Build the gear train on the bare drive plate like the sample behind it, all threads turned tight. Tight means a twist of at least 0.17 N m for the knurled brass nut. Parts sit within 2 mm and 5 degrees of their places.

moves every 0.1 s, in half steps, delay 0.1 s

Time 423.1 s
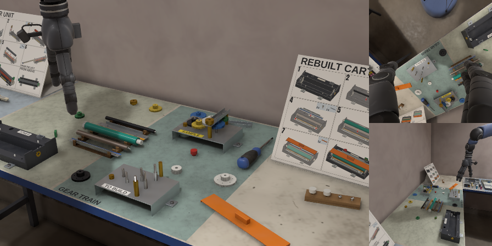C526 R428613528499600501468499595152t500408677i515590678m485590678e413495424

R498498502
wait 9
B503498502
B509495509
B518490518
B527485526
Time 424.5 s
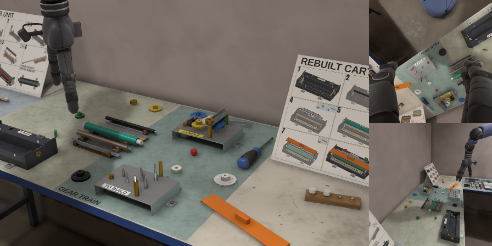C526 R428613528499600501468499595152t500408677i515590678m485590678e416495425

B535480533
B540477538
B544476542
R492494501 B546476544
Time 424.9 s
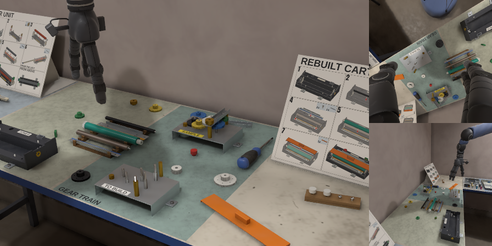C526 R439613541499600501460499592152t500408677i515590678m485590678e438495438

B545476543
B543476541
B539478537
B532482531
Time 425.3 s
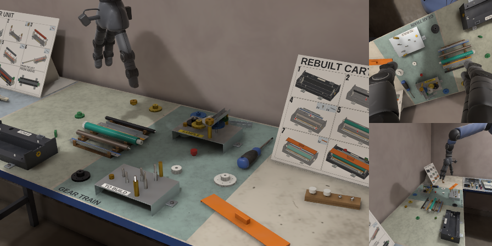C526 R455613564499600500447499585152t500408677i515590678m485590678e465495459

B525486525
B517491516
B507496507
hold
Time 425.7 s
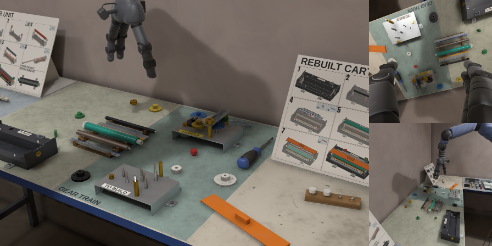C526 R462613576499600500441499580152t500408677i515590678m485590678e479494473

hold
hold
hold
hold
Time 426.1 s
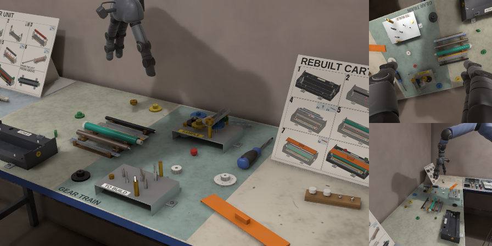C526 R461612576499600500440499580152t500408677i515590678m485590678e480495473

hold
hold
R481510490500502500500t500503500i500497500m500497500
R466524479500506500500t500512500i500489500m500489500
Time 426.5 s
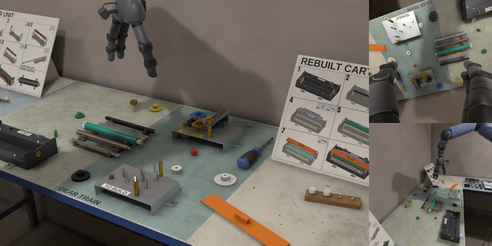C526 R462613576499600500440499580152t500408677i515590678m485590678e480495473

R451538465500506498500i500489500m500489500
R438548458500506498500t500510499i500490499m500490499e513524493
R428556453500506500500t500507499i500490499m500490499e514526497
R422560449500506500500t500506500i500489500m500489500e516532501
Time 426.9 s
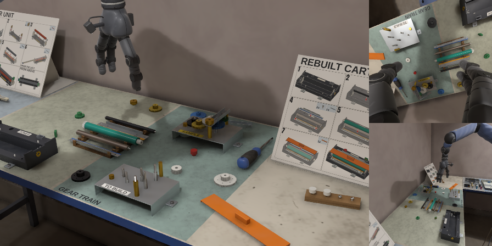C526 R454620571500600500443500582137t500420677i515579679m485579679e482499472

R424560449500506500500t500506500i500488500m500488500e518536504
R424560449500506502500t500507500i500488500m500488500e515538507
R430556453498506502500t500507500i500488500m500488500e515536513
R438550458t500508500i500488500m500488500e512532517
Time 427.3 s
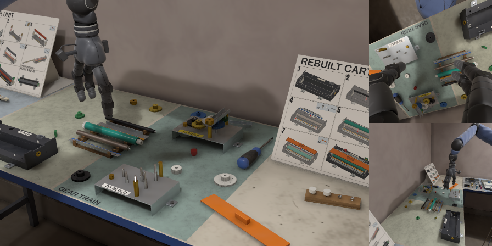C526 R436635559501600501448500585111t500429677i515563678m485563678e485505474

R447540465500504502500t500508500i500488500m500488500e511530511
R458530472500506500500t500509500i500488496m500488496
R468524477500506500500t500509500i500488490m500488490
R477514486500506502500t500510500i500487483m500487483
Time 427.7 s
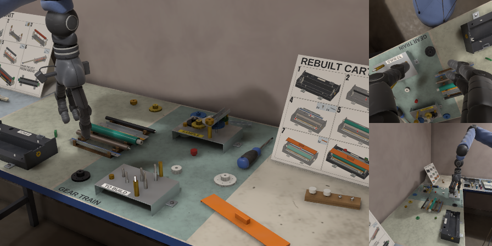C526 R425645551501600500451500587086t500439677i515548677m485548677e487510479

R488504495t500509500i500496493m500496493
R494500499t500511493i500497493m500497493
Rt500512487
Rt500511484i500498496m500498496
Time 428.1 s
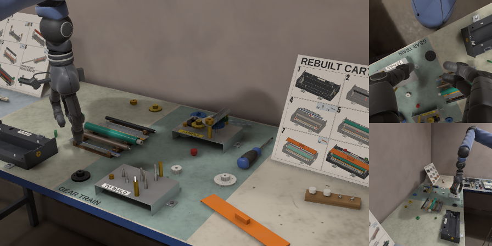C526 R422647549500600500454500589062t500452675i515537664m485537664e488512479

Rt500508494i500498498m500498498
Rt500505503i500495498m500495498
Rt500498504i500501500m500501500
Rt500500495i500502501m500502501
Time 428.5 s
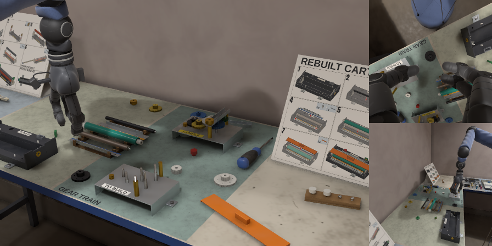C526 R422647549500600500453500589046t500464664i515533660m485533660e488512479

Ri500502501m500502501
Rt500500496
Rt500500498
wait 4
R496496502
R494496501
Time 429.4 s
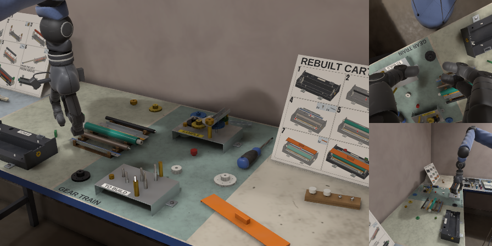C526 R422647549500600500453500589047t500464659i515534660m485534660e488512479

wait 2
R498498500
R498500500
R500514500500502498500
R504532500
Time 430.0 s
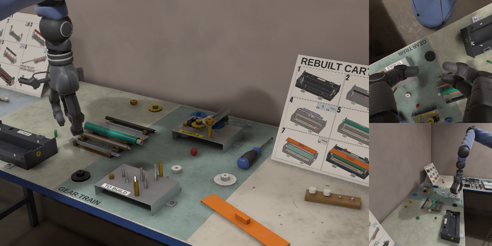C526 R422647549500600500453500589047t500464659i515534660m485534660e487512480

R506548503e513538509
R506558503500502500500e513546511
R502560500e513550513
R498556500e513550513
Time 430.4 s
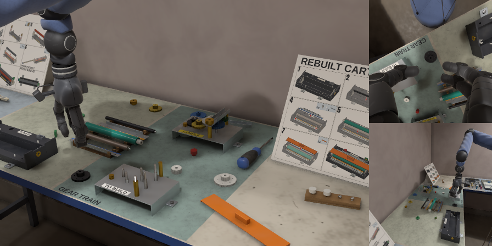C526 R423657549500600500455500589048t500464659i515534660m485534660e489520483

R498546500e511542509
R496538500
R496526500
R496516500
